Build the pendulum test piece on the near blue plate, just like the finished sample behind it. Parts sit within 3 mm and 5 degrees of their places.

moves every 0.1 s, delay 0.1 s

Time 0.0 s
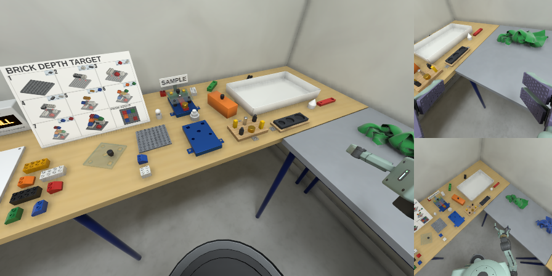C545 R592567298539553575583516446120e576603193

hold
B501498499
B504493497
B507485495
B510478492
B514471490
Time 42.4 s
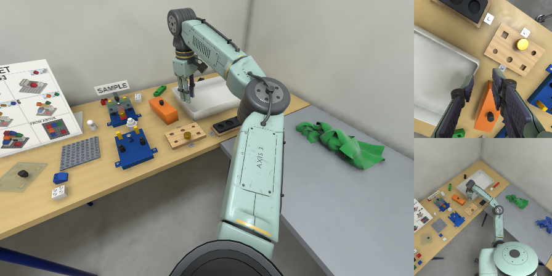C545 R483586400500600501447501415032e532552329

B553519534
B557521536
B559522538
B560522539
B558522538
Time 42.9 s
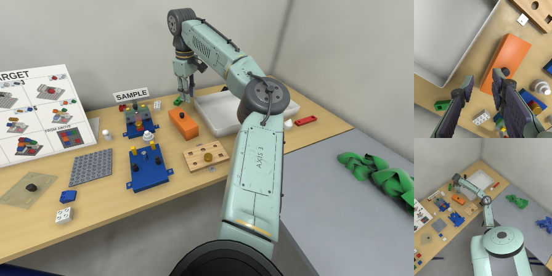C545 R483586399500600500447500415032e532552328

B554520535
B547518530
B538514525
B526509517
B514505510
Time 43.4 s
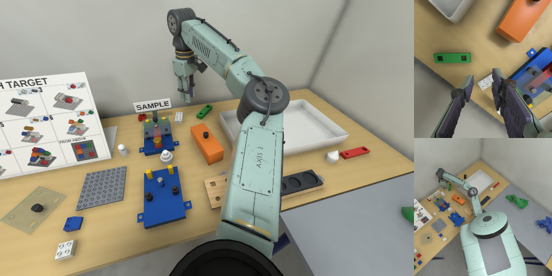C545 R483586399500600500447500415032e532552328

hold
hold
hold
hold
hold
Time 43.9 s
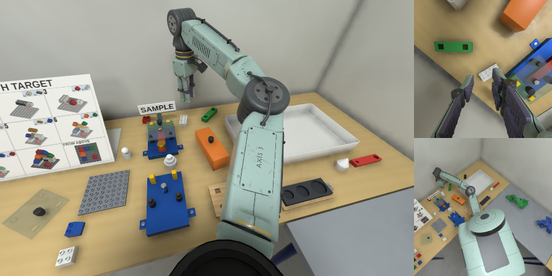C545 R483586399500600500447500415032e532552328

hold
R514503507500500500540
R530508515500500500540
R540511520500501500540
R542514522500501500540
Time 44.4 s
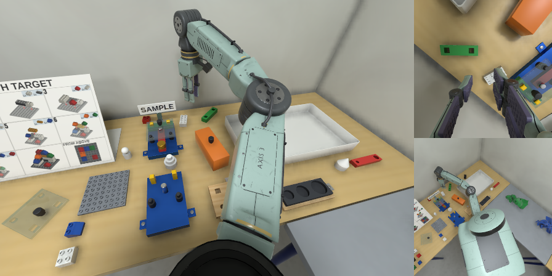C545 R487587402500600500447501415036e534553328

R536525519500501500540
R525537512500500500540e511517501
R513539506500500500540e512517500
R504532502501500500540e511513499
R500519500501500499537e506509500
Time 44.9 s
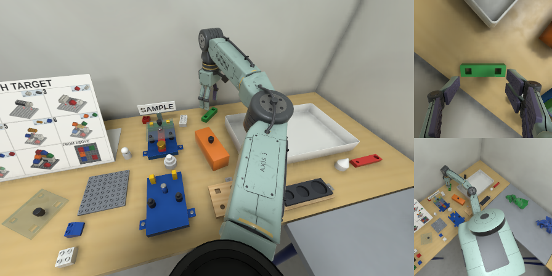C545 R505602411499600499446499416083e538561329

Re502503500
hold
hold
hold
hold
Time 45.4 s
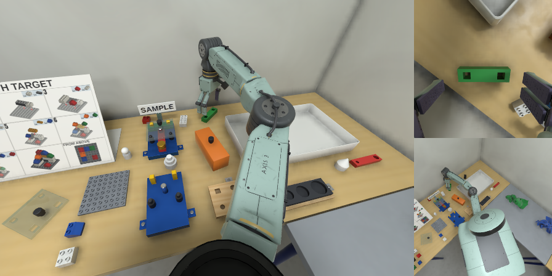C545 R505607411500600500446500416120e539563328

R500513499
R500526499499500501500
R501529500
R500521500
R500512499
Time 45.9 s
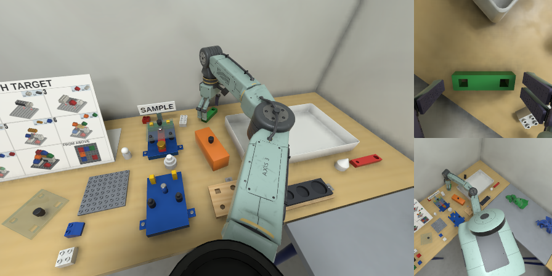C545 R505616410499600499446499416120e541567328

hold
hold
hold
R499500500500500500473
hold
hold
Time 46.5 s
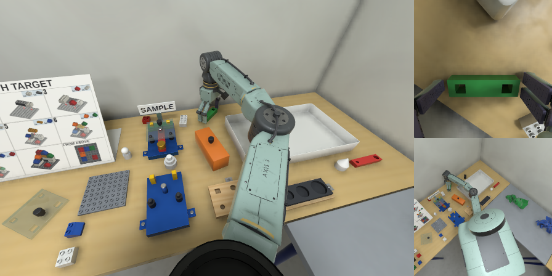C545 R505619410499600499446499416119e542569328

hold
hold
hold
hold
hold
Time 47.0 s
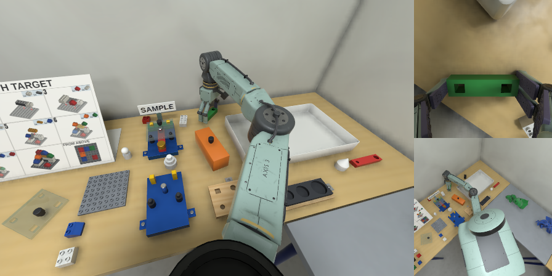C545 R505619410499600500446499416103e542569329

R500494500
R500483500
R500471500500499500500e495483499
R500462500500497500500e492477499
R499460497500491500500
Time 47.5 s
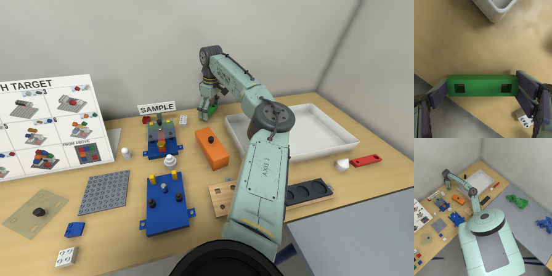C545 R505612410499600500447499415103e540566328

R497462491500483500500
R491472478500475500500
R484485462500468500500e526493487
R480495451500465499500e532496483
R479499448499465500500e528490482
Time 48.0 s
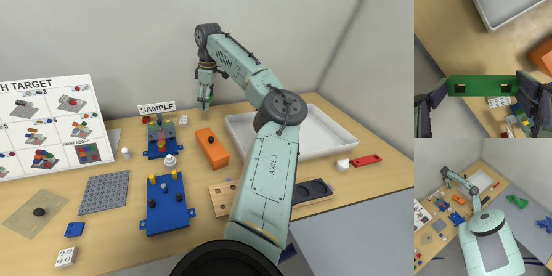C545 R501596401500600500481500402103e545557325

R479501448498465500500e523492484
R479501448498465501500e519498487
R478501447498464501500e516504490
R479500448499464500500e512496490
R478500448499465500500e509490490
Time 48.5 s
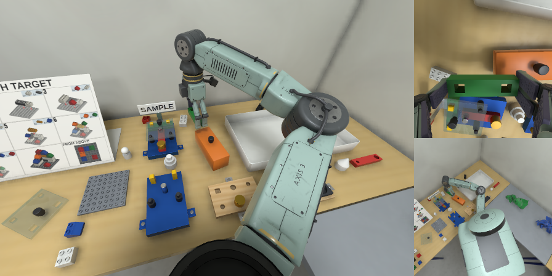C545 R490595373500600501545501411103e557555317

R478500447499464500500e508494492
R478500448498464501500e504503498
R479501449498465500500e501507502
R479501449499465500500e497505504
R478500447499464500500e495502505
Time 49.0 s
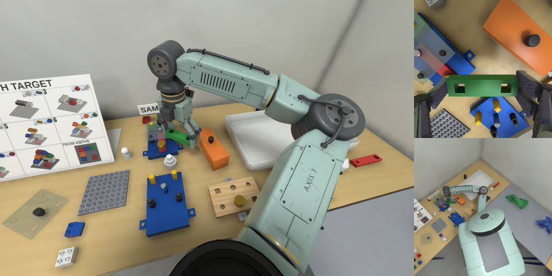C545 R478595345500600500591500458103e561554314

R479503451499466500500e493493503
R481509458499469500500e492494504
R486516468498475501500e494504506
R493521483498484501500
R497518494499491501500
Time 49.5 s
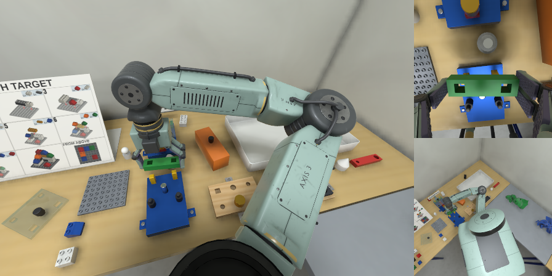C545 R469599322501600501599499516103e557553316

R499509499
hold
hold
R500500500
R500501500
R499503500501500499500
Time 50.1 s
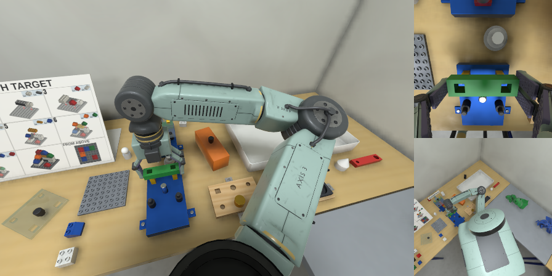C545 R468604320500600500597500523103e557557317

R499504500
R500505500
R501505500
R500505500
R500505500
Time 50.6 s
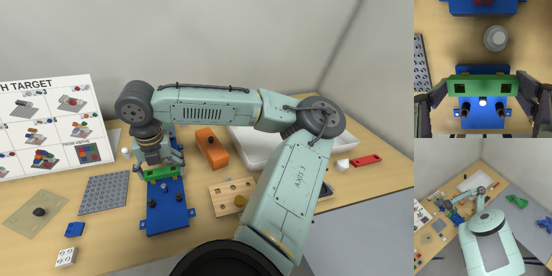C545 R468606320501600501597499523103e557557318

R500505500
R500505500
R500505500
R500505500
R500505500
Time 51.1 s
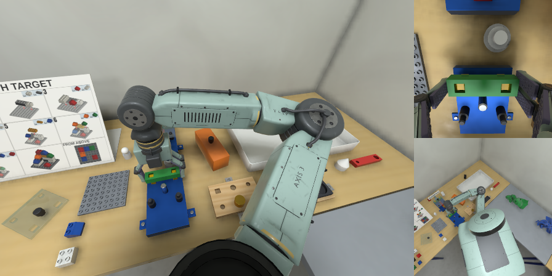C545 R468609320501600501597499523103e557559318

R500504500
R500505500
R500505500e500498499
R500505500
R500505500
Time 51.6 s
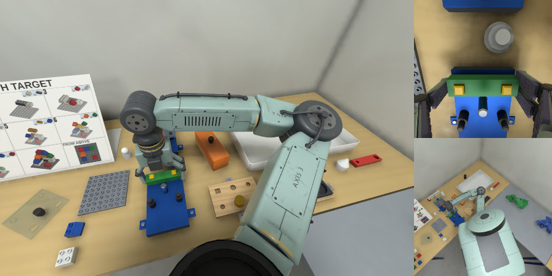C545 R468612320501600501597499523103e557560318

R500505500
hold
hold
hold
R500501500500500500511
hold
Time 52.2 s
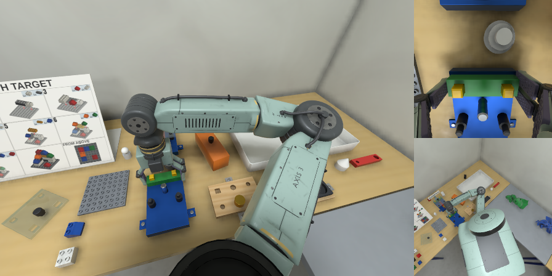C545 R468613320501600500597499523103e557560318

hold
hold
R500498500
R500491500
R500482500
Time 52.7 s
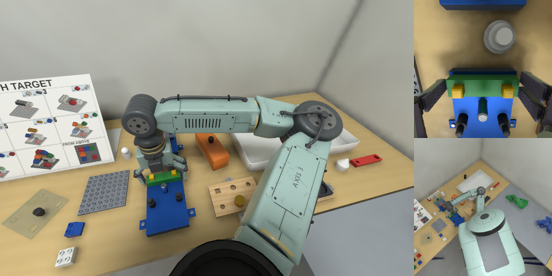C545 R468614320501600500597499523114e557560318

R500478500
R500480500
R500488500
R500496500
hold
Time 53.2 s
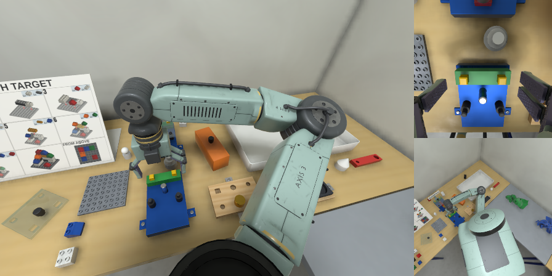C545 R468604320500600501597499523114e557557317

hold
R505484501500501500460e503491495
R512470502500502500460e509486489
R529474503500506500460e524493479
R547488505499511500460e540494462
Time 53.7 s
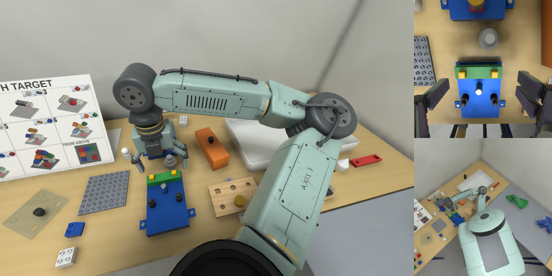C545 R472596321501600501598499521105e559554315

R555497506499513500460e545493451
R556499506500514500460e541502452
R556500506500514499460e537507453
R555501506500514499467e530496448
R557500507500514499500e526495446
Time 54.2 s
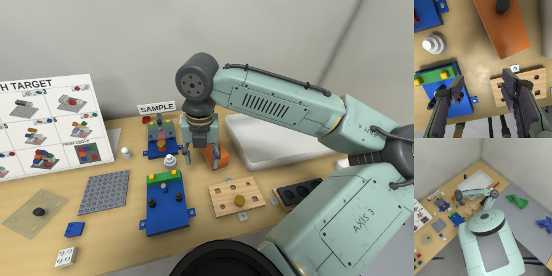C545 R501595324500600500600500496060e580553292

R556499506500514500500e520501452
R555500507500514500500e515496452
R557501507500514499500e511494454
R557500506500514499500e508500462
R557500506500515499500e507506468
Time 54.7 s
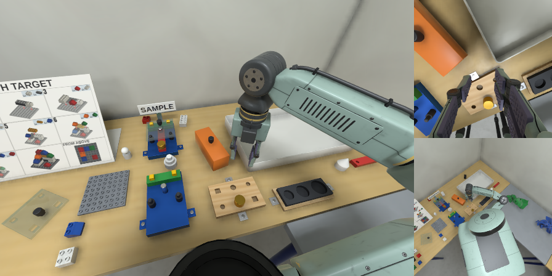C545 R532595328500600500595500470041e591552264

R555500507500514499500e505506475
R556500507500514499500e501495474
R555500507500514499500e498487476
R556500507500514499500e499493481
R556500507500514500500e500499489
